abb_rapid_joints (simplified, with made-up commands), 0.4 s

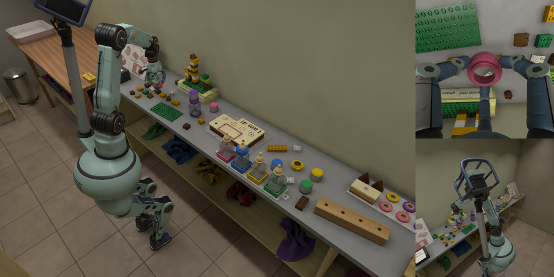R joints -31 9 106 -6 56 -28, 367 218 132, 0 1 -100, 48 88 0, 48, tips 0 -32 146, 27 16 146, -28 16 146. Torso joints 215. Base. Camera -323 -1113 1001, 46 58 -67, 76 -65 -5
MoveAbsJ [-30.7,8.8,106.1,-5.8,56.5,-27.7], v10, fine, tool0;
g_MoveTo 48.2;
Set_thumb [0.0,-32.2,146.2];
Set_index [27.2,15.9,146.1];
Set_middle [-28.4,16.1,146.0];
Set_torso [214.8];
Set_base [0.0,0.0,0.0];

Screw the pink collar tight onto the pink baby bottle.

MoveAbsJ [-18.6,1.3,112.8,-4.1,56.4,-52.1], v300, fine, tool0;
g_MoveTo 33.7;
Set_thumb [0.0,-22.4,143.1];
Set_index [15.2,7.9,142.1];
Set_middle [-15.7,9.5,141.4];
Set_base [0.0,-0.2,0.0];
